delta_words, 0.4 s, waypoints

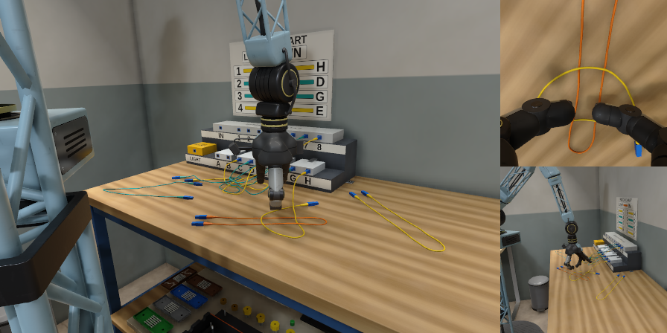R 47 292 689, -1 100 3, 1 -3 100, 17, tips 0 -21 158, 30 125 157, 0 19 160, -30 124 158. Base. Camera 347, -1 28 96, 100 4 0

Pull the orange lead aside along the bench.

R right 9 near 4 cw 1 tipright 1 open 1t500501500i500501499m500500500r500501499 B500500500
